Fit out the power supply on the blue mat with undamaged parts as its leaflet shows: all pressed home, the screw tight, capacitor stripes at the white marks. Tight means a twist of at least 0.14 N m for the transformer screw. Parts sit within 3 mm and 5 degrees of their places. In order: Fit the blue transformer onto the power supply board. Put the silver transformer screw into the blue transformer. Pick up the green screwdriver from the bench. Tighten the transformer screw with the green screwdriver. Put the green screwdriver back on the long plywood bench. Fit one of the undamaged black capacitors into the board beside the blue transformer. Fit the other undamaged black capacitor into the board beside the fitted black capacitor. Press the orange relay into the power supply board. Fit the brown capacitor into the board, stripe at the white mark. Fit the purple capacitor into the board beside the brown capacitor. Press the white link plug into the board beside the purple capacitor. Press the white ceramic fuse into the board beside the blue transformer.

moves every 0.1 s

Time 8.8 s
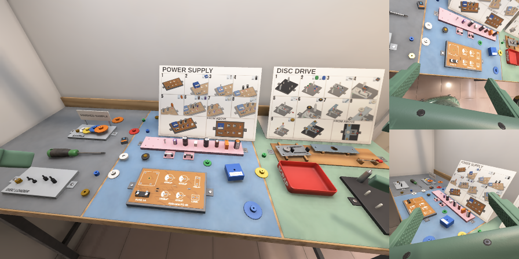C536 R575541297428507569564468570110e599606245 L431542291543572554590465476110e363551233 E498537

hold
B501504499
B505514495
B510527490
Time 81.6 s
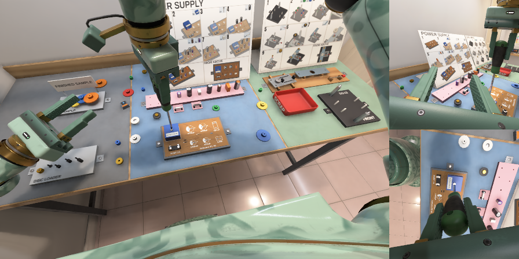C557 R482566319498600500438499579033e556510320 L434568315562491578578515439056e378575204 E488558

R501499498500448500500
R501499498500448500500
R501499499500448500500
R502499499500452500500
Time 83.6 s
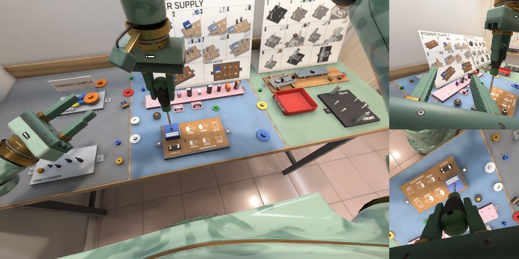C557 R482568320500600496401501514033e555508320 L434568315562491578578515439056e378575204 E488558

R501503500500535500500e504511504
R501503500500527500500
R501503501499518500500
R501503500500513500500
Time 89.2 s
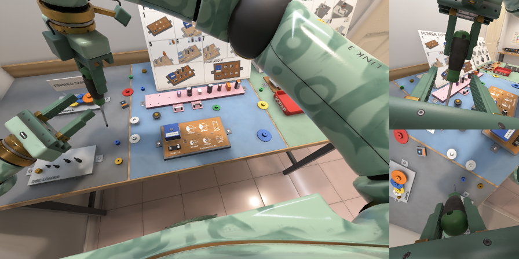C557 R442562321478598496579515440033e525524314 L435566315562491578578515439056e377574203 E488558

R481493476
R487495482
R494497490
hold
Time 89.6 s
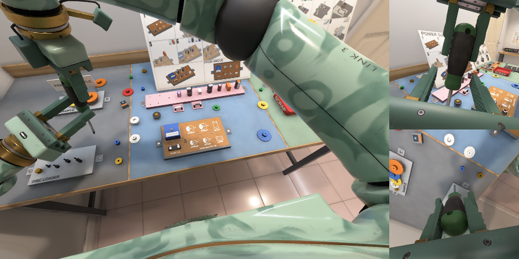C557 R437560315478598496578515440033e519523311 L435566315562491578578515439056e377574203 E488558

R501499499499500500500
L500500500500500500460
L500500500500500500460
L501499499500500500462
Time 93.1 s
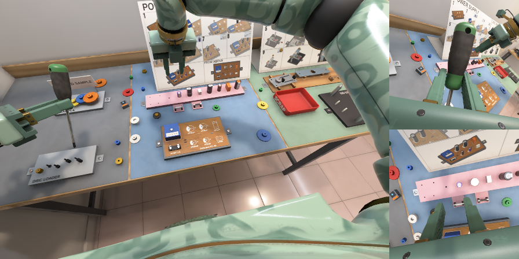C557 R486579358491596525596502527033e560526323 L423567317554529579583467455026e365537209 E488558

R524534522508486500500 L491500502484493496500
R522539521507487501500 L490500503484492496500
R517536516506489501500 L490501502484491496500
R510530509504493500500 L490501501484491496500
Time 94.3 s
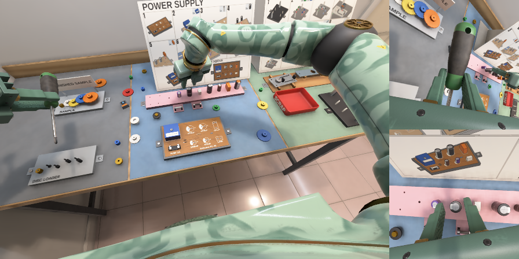C557 R495600367485593532589498546033e571539323 L412569320531571563578443526026e364528219 E488558

L493503501487487498500
L493503501488487499500
L494503501488487499500
L494503501488487499500
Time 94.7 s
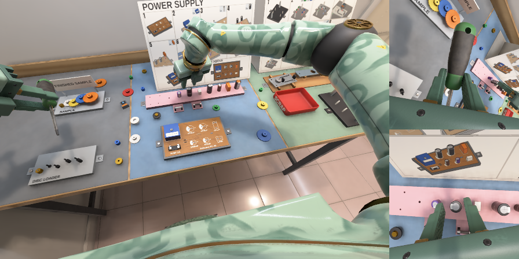C557 R495599367485593532589498546033e571539323 L409571320521582553569449552026e365522226 E488558

L493504501489486500500
L493504501489485500500
L494504501490485500500
L494505501490485501500
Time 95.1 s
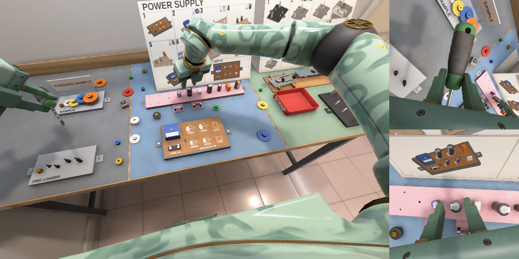C557 R495599367485593532589498546033e571539323 L406573321510590543554459573026e367517233 E488558

L494505501490485501500
L495505501491485501500
L495505501491485502500
L494506500491484503500
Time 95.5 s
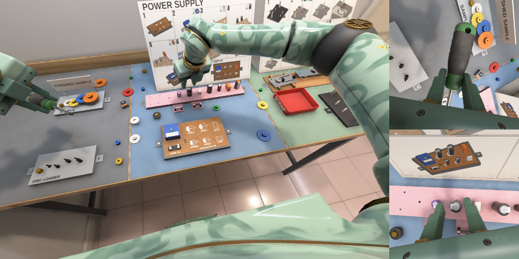C557 R495599367485593532589498546033e571539323 L403576322499595530536472589026e370511241 E488558

L495506500492484503500
L495506501492484503500
L495507501492484504500
L495508500493484504500
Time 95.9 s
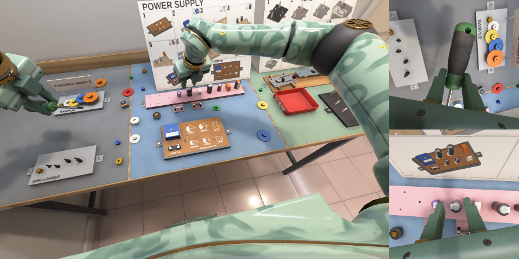C557 R495599367485593532589498546033e571539323 L401579322488598517513485598026e375507250 E488558

L495508500494484505500e510498519
L495508501494484505500e511500521
L496508501494484506500e511500520
L496509501494484506500e511504521
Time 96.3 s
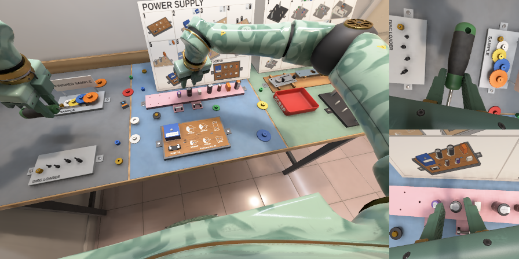C557 R495600367485593532589498546033e571539323 L398583323478597503489494599026e379507259 E488558

L496510501495485507500
L495511500496485507500
L495511500497487507500
L495513501497491505500
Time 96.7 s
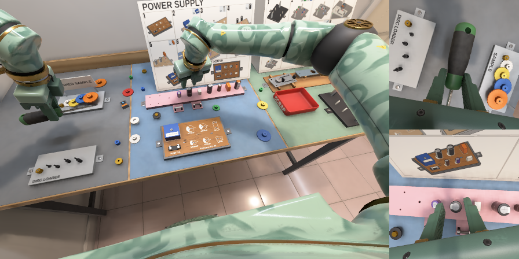C557 R495599367485593532589498546033e571539323 L396589323469595492469498595026e384508267 E488558

L495512501498495503500
hold
L500500499
hold
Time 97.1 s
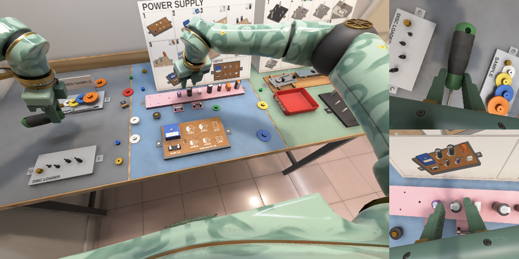C557 R495599367485593532589498546033e571539323 L395591323468594490466499594026e386510269 E488558

hold
R501506499 L500509500500499500500
R502512499 L501518500
R502515499 L501524500500500501500
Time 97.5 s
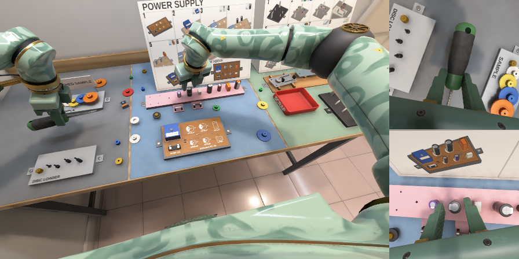C557 R496603367485593532589498546033e571541323 L395597324467594489465499594026e386512271 E488558

R501514499 L501525500500500502500
R500512499 L501524499
R500509500 L501521499500500501500
L501518499
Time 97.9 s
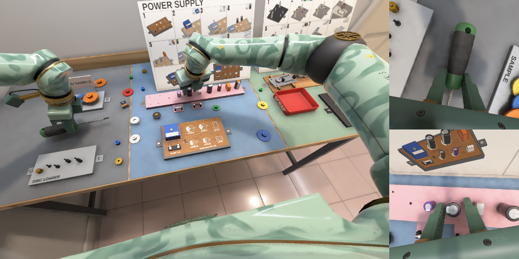C557 R496608367485594532589498546033e571544322 L396607324465593489465499594026e388518274 E488558

L501515500
L500510499e499510502
L500507499
hold
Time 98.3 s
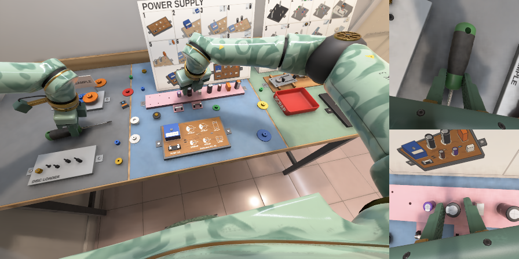C557 R496608367485593532589498546033e571544322 L396612323465593489465499594026e388521275 E488558

L500500500
R500500499500500500467 L500499500500500500520
hold
hold
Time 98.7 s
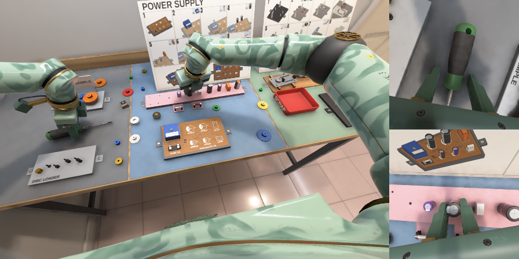C557 R496608367485593532589498546020e571544322 L396612324465593489465499594046e388521275 E488558

hold
R500498500 L500498499
R500491499 L500491499
R500482498 L500481499
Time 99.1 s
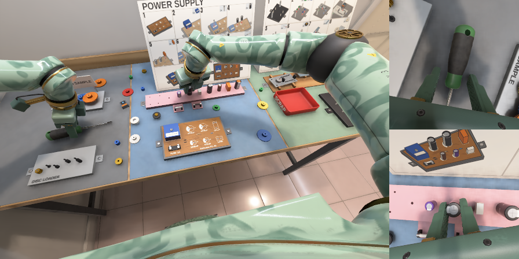C557 R496605366485593532589498546020e571543322 L396609323466593489465499594046e388520275 E488558

R501473492 L501471499
R501469483 L501465498
R501476470 L501460493
R501486459 L502460486e495477484
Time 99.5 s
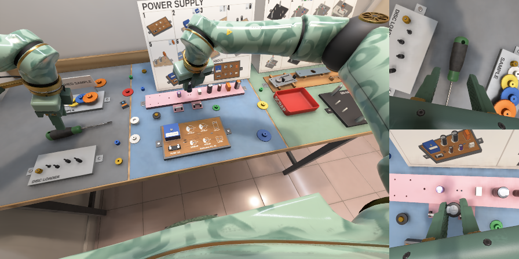C557 R496595357485593533589498546020e574537322 L396593322466593489466498594046e387511271 E488558

R502494454 L504466480e492480480
R502499452 L505474477e492485481
R502501452 L504482479
R502503454 L503489484
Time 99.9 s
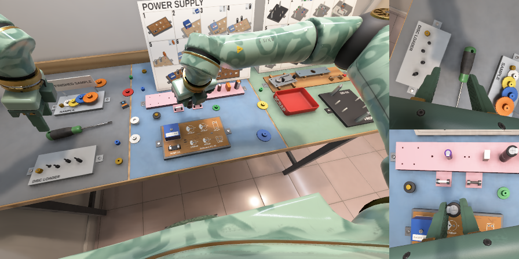C557 R497594337485593533589499546020e577535322 L398583313466593489466498594046e383504262 E488558

R501510460 L502495491
R501518468
R501521481 L500500499
R500520492
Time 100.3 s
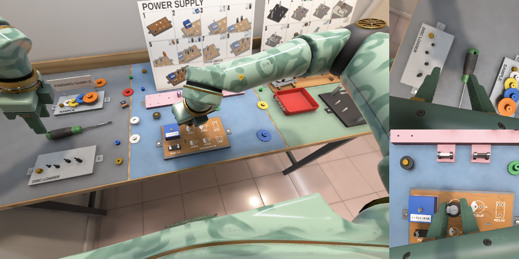C557 R497602325485593532589499546020e576539322 L398583311466593489465499594046e382503261 E488558

R500511498
R500504499 L500499500
hold
hold
hold
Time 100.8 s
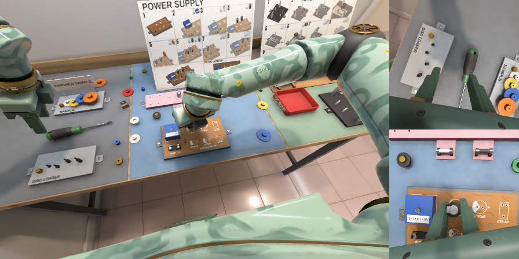C557 R497604325485593532589499546020e576541322 L398583311466593489465499594046e382503261 E488558

R501501499
R501502499
R501504499
R501504499
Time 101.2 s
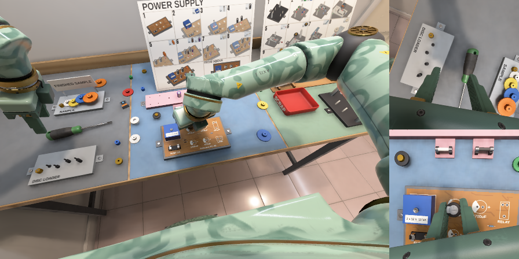C557 R497605325485593532589499546020e576541322 L398583311466593489465499594046e382503261 E488558

R501503500
R502503500
R500504500
R498505500
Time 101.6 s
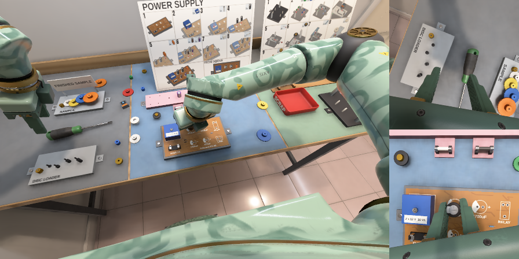C557 R497606325484593532589499546020e576542322 L398583312466593489465499594046e382503261 E488558

R497506499500500500500
R497506500
R499507500
R501509500
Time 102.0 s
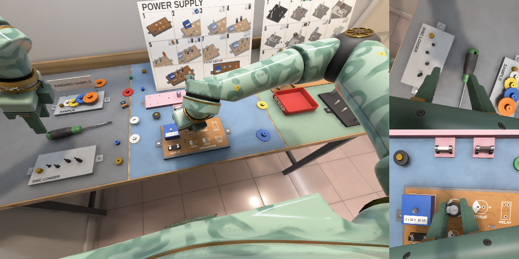C557 R497606325484593533589499546020e575542322 L398583312466593489465499594046e382503261 E488558

R501510501
R501511501
R500512501
R500511500
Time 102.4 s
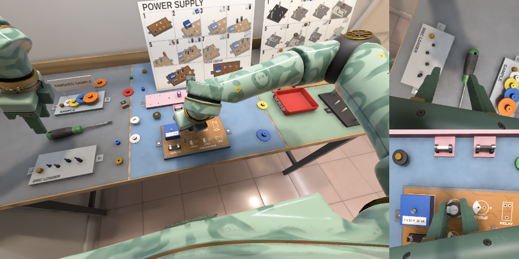C557 R497607325484593533589499546020e576543322 L398583312466593489465498594046e382503261 E488558

R500512500
R500500501500500500500
R500500501499500500500
hold
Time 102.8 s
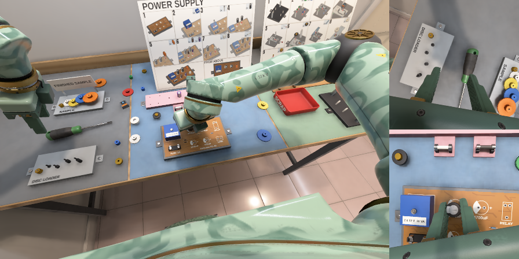C557 R497607325484593532589499546020e576543322 L398583311466593489465499594046e382503261 E488558

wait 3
R500499500
hold
hold
R500498500500500500510
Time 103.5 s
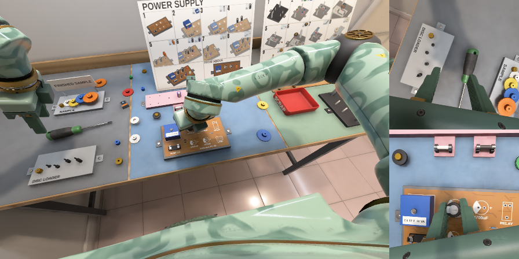C557 R497607325484593532589499546020e576543322 L398583311466593489465499594046e382503261 E488558

R500498500500500500509
hold
hold
R501493500
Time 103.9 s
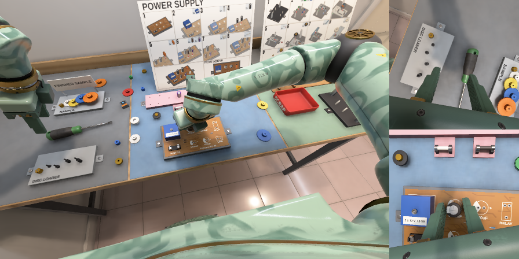C557 R497606325484593532589499546029e576543322 L398583311466593489465499594046e382503261 E488558

R501479501500501500500
R503473506500505500504
R507479515500512500500
R510488522500517500500
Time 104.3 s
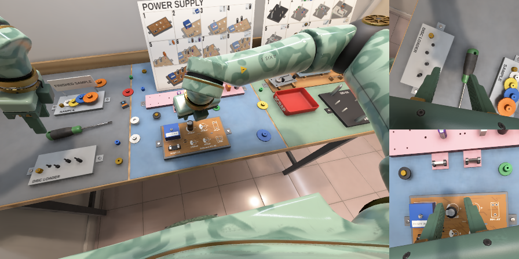C557 R499597330488593534594499535033e577537322 L398583311466593489465499594046e382503261 E488558

R511494523500519500500
R510497522500519500500
R510499521500518499500
R509500520500518499500
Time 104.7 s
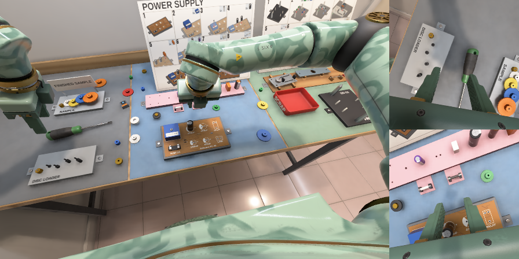C557 R504596340499593536600499507033e577536322 L398583311466593489465499594046e382503261 E488558

R509500519500519500500
R509499518500519500500
R508499518500518500500
R508500519500518500500
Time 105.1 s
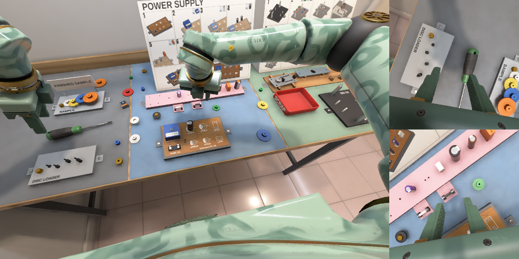C557 R507596348508593535598499478033e575536322 L398583311466593489465499594046e382503261 E488558

R509500519500518500500
R509500519501518500500
R508500518500519500500e492494501
R508499519500519499500e491491501
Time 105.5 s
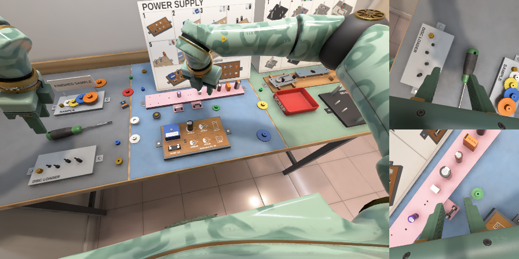C557 R511596357518593531587499451033e572536323 L398583311466593489465499594046e382503261 E488558

R510499522500518499500e491495501
R510500523500517500500
R511501523500517500500
R510503521501514500500
